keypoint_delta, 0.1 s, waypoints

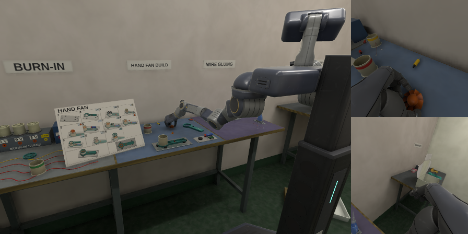R 802 201 1220, -7 85 52, 72 -31 62, 96, tips 15 -12 123, 21 106 124, 4 106 125, -13 107 122, -28 104 102. L -32 516 1304, 4 90 43, 99 0 -10, 27, tips 15 -16 124, 15 -72 125, 7 -44 71, -10 -40 63, -21 -40 57. Base. Camera 533, 0 32 95, 100 -1 0

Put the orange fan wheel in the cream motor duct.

R500500500500500500500500500 L501489500484501500512500497t501491499i501508499m500500496r500500496l501500499 B500500500
